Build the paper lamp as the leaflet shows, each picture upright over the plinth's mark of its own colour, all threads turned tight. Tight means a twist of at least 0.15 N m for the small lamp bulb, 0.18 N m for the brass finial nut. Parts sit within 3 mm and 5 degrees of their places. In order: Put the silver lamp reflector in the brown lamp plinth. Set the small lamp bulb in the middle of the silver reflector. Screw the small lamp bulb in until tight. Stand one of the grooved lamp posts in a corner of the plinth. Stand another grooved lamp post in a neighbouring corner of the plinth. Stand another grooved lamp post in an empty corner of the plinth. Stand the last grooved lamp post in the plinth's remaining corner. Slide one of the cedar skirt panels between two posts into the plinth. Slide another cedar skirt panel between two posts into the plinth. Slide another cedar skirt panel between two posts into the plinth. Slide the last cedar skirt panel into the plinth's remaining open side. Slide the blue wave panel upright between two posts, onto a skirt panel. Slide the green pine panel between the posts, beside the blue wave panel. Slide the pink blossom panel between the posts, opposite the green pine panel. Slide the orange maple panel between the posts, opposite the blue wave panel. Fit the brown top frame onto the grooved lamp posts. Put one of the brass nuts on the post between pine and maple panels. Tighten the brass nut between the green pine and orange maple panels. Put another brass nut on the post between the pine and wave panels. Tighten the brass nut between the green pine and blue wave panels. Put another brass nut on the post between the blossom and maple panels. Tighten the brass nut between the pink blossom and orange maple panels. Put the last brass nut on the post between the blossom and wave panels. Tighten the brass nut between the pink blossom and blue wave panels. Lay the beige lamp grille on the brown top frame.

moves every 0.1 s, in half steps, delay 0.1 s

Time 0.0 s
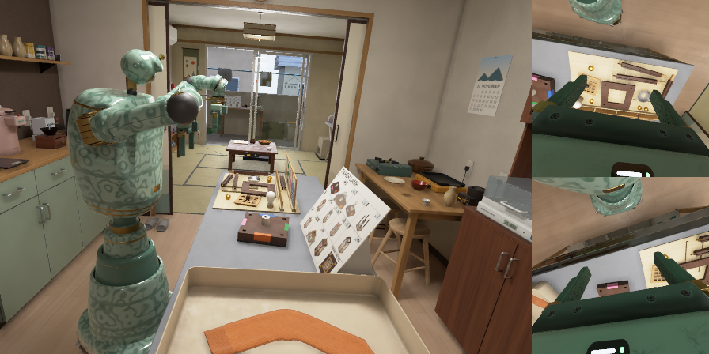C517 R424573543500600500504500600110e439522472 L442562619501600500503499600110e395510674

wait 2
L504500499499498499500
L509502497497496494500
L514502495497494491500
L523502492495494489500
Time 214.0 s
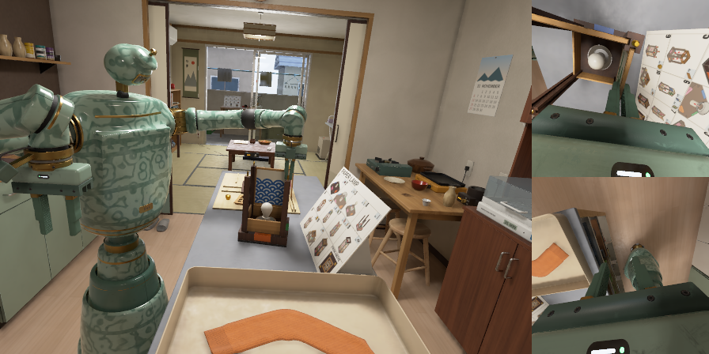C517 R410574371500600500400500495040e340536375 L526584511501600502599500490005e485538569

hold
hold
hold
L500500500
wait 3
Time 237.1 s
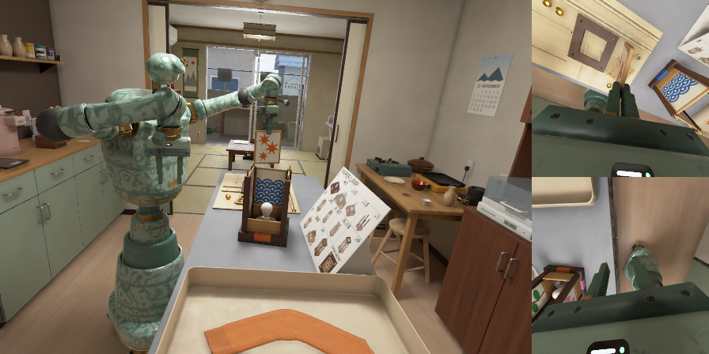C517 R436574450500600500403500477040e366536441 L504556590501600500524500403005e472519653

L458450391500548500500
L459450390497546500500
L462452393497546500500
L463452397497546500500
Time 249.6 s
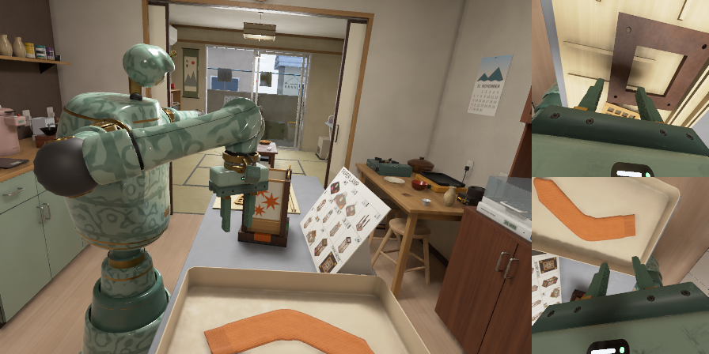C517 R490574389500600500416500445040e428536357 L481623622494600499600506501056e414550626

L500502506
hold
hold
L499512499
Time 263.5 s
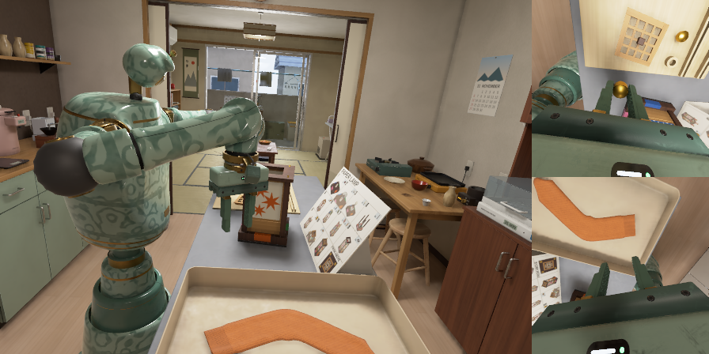C517 R490574389500600500416500445040e428536357 L477599564499600501600501494024e432546619

L546406429500474500500
L544408430500474500500
L547416428500472500500e564446431
L552424424499472499500
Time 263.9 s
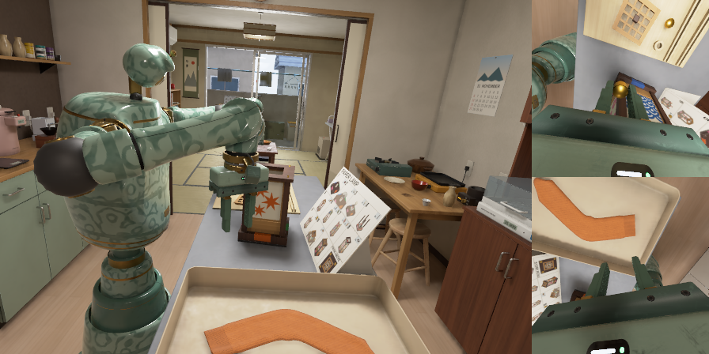C517 R490574388500600500416500445040e428536357 L487580549499600501599501513024e448538607

L556442414500468497500
L560464407500464497500
L568482400499462499500
L568492397499462499500
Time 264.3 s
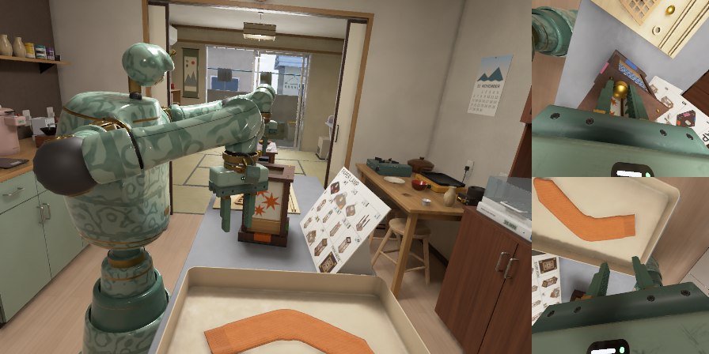C517 R490574388500600500416500445040e428536357 L499567531499600501593500536024e461529590

L569498396499462499500
L569498396499460499500
L568500400500462497500
L562500408500466497500
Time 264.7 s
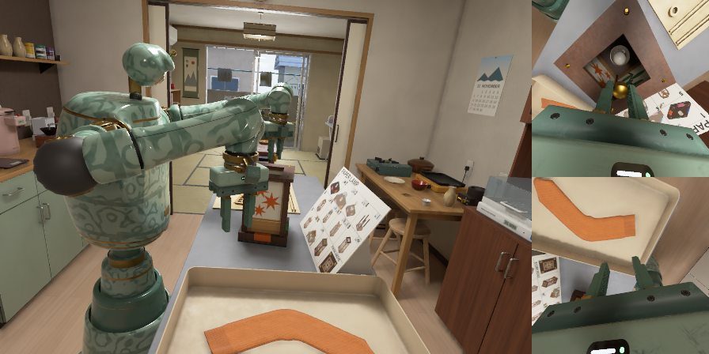C517 R490574388500600500416500445040e428536357 L513566509498600500580501560024e470527564

L547500431500474497500
L532500456500482497500
L517500481
hold
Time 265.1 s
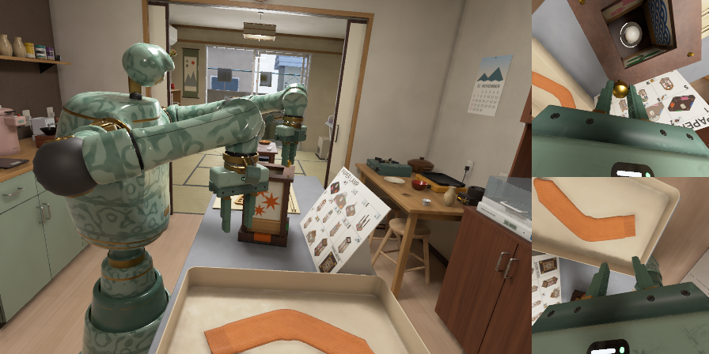C517 R490574388500600500416500445040e428536357 L523566494499600501566500575024e470526540

L501502501499500499500
hold
L499500501
L499498501500498500500
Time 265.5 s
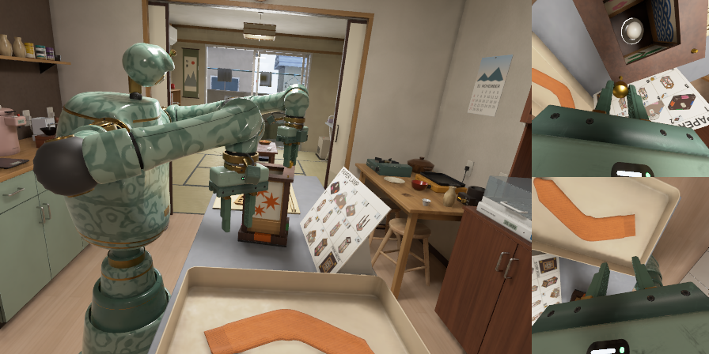C517 R490574388500600500416500445040e428536357 L524566493500600500565500576024e470527539

L499502501500486500500
L499510501500472500500
L499518501501458499500
L500522503501450499500
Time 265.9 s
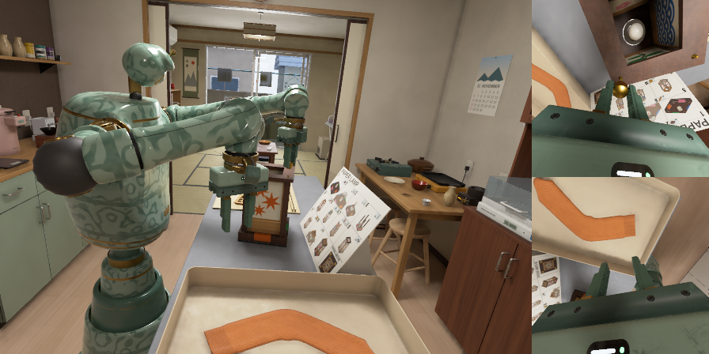C517 R490574388500600500416500445040e428536357 L524567493500600500558500582024e470527540

L500518503500462500500
L500512503500478500500
L497506500
hold
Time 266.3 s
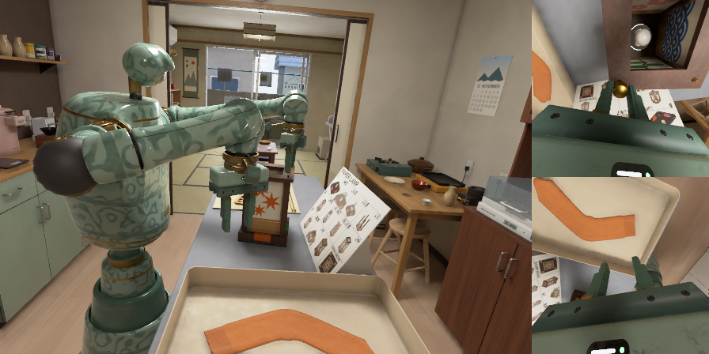C517 R490574388500600500416500445040e428536357 L524571494500600501534499594024e471530541

hold
hold
L500500500
L500502500
L500506500
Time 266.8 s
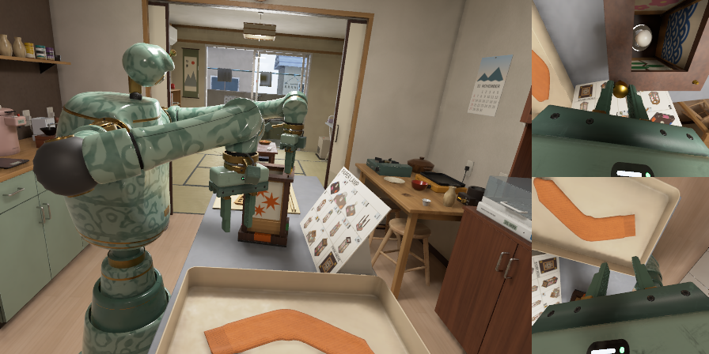C517 R490574388500600500416500445040e428536357 L524572494500600501533499594024e471531541

L499508501
L499508501
L499508501
L499508499
